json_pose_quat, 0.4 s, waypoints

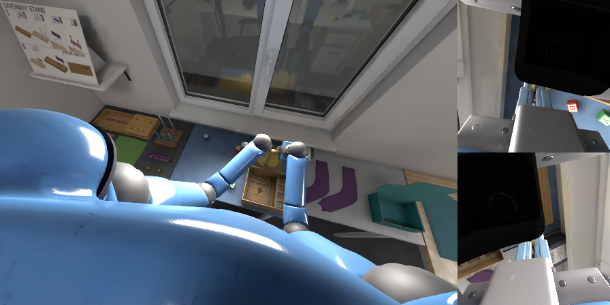R 570 -114 243, 44 14 -89, 89 6 45, 8. L 562 -18 244, 45 -9 -89, -89 -6 -45, 7. Base. Camera 93 22 986, 45 16 -88, 33 -94 0
{"right": {"position": [0.570, -0.114, 0.243], "rotation": [0.119, 0.654, 0.720, 0.202], "gripper": 0.008}, "left": {"position": [0.562, -0.018, 0.244], "rotation": [0.128, -0.700, 0.674, -0.198], "gripper": 0.007}, "base": [0.000, 0.000, 0.000]}

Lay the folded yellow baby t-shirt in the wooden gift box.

{"right": {"position": [0.477, -0.121, 0.115], "rotation": [0.110, 0.656, 0.721, 0.195], "gripper": 0.007}, "left": {"position": [0.470, -0.025, 0.116], "rotation": [0.119, -0.702, 0.676, -0.191], "gripper": 0.005}}
